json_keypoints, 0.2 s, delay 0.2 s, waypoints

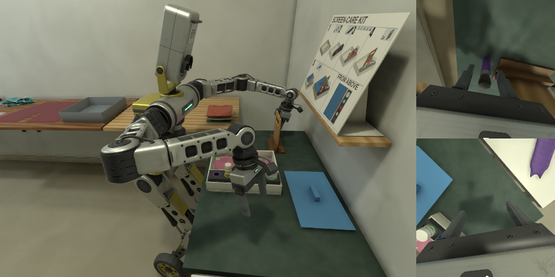R 454 -323 151, 24 -9 -97, -34 -94 0, 90. L 483 365 54, -25 -5 -97, 20 -98 0, 51. Base. Camera 499 -783 619, -32 81 -49, 94 33 -6
{"right": {"points": [425.0, -312.1, 267.2, 472.9, -271.1, 151.2, 435.0, -374.2, 151.2]}, "left": {"points": [512.8, 370.9, 169.7, 489.8, 330.2, 53.7, 475.4, 399.3, 53.7]}, "base": [0.0, 0.0, 0.000]}

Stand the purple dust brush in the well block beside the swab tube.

{"right": {"points": [425.2, -312.3, 267.2, 472.5, -271.0, 151.1, 435.4, -374.4, 151.2]}, "left": {"points": [512.0, 370.9, 171.9, 484.6, 355.0, 55.7, 480.5, 374.5, 55.7]}}
